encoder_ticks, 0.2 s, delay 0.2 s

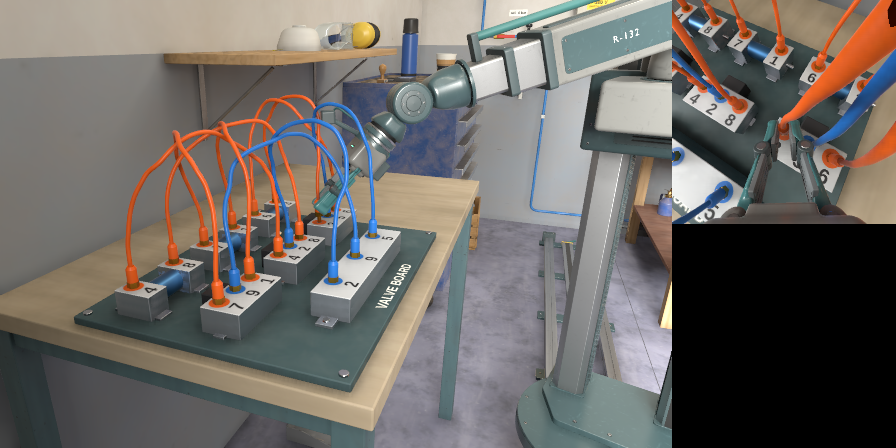R joints 47 73 42 42 5 -32 -7, 511 -484 84, 48 -45 -75, -69 -72 0, 12. Torso joints 698. Base. Camera 1192 42 355, -76 -55 -34, -59 81 0
2586,2874,42,42,2103,1689,1971,12,698,0,0,2048

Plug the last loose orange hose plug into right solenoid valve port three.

2585,2862,44,44,2099,1698,1973,0,698,0,0,2048
